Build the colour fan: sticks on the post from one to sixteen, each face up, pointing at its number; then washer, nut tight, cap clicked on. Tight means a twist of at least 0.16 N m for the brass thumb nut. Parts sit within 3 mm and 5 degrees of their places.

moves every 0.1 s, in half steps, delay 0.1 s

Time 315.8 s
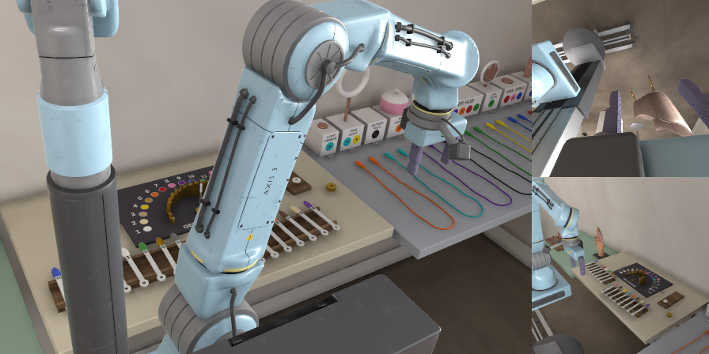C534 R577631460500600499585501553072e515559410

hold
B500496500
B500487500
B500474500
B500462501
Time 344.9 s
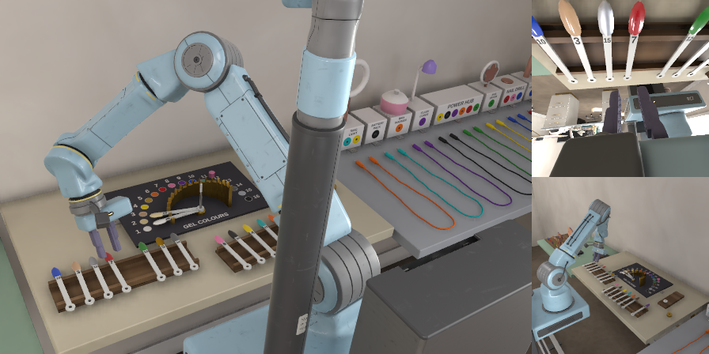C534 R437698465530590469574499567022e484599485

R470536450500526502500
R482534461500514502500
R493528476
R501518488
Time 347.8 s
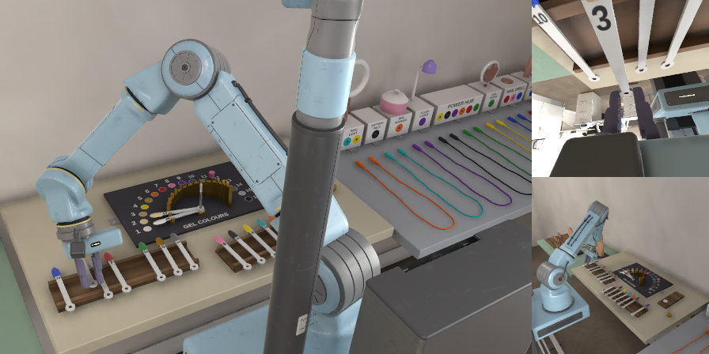C534 R435701453525588461584500555017e480601483

R558434591500452498500
R565452603500448500500
R568476609500448500500
R569492614500448498500
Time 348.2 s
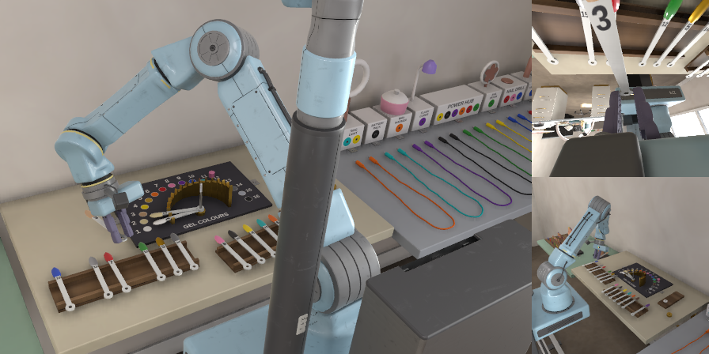C534 R448688473537589472559501581017e491593486

R569500614500450498500
R571500614500450498500e542496524
R573500616500448500500e544496524
R567502613500450500500e541494519
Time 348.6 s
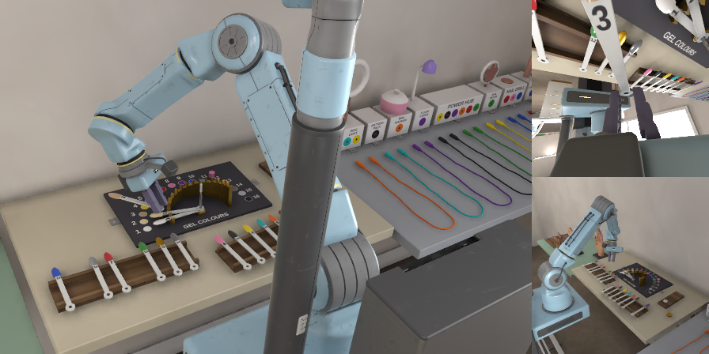C534 R463688498546588487525501597017e500591490

R564502608502452500500e539494517
R558502601502456500500e537496516
R549502585500466500500
R539504566500476500500
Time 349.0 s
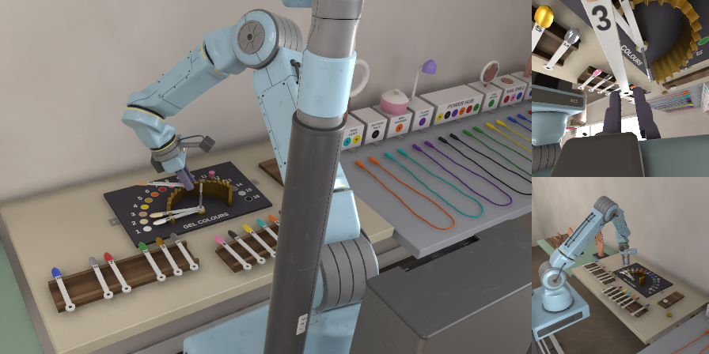C534 R476688521547588503491501600017e509590494

R524508540
R512512519502496500500
R505516507
R502516502
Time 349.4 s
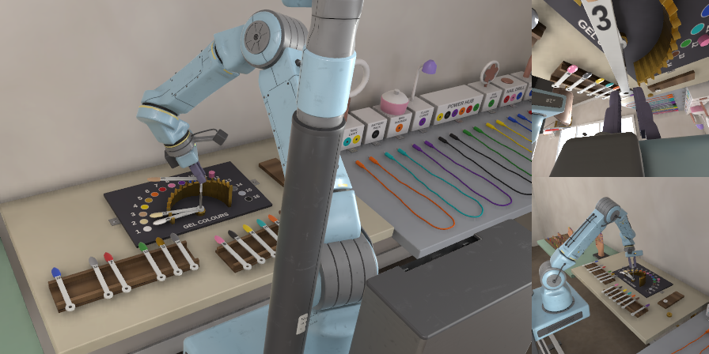C534 R481690528546588507483501599017e513590497

R500510500
R500506500
hold
hold
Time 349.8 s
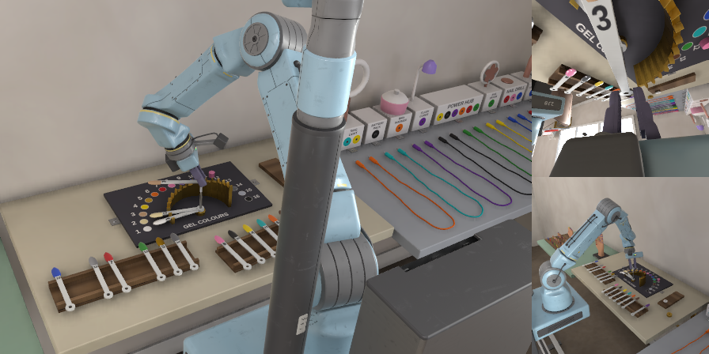C534 R481692528546588507483500599017e512592498

hold
R498502500
R498504500
R500508500
R500512500
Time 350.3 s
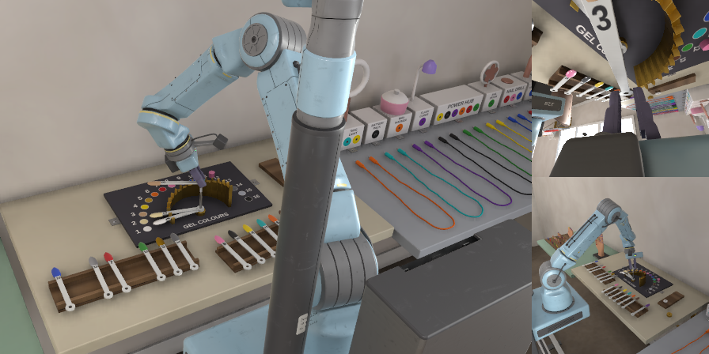C534 R481693528546588508483500599017e512592498

R500518500
R500522500
R500520500
R500516500
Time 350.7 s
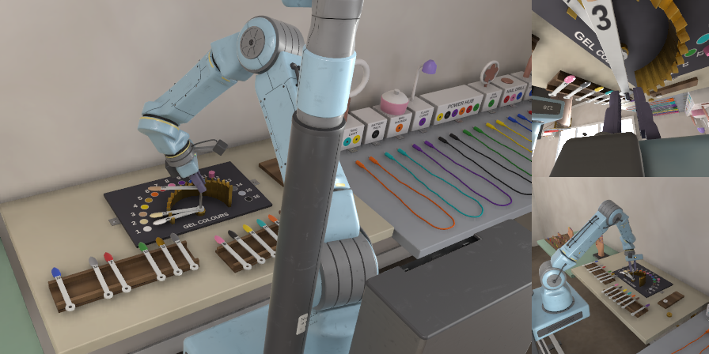C534 R481697528546588507483500599017e511594499

R500514500
R500510500
hold
hold
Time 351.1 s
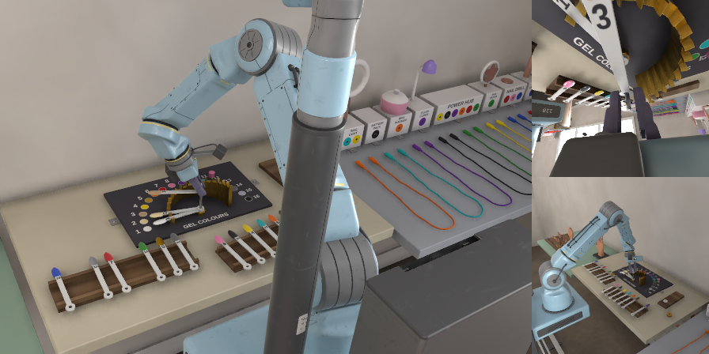C534 R481699528546588508483500599017e510596500

R500502502
R502500502
R502502502
hold
hold
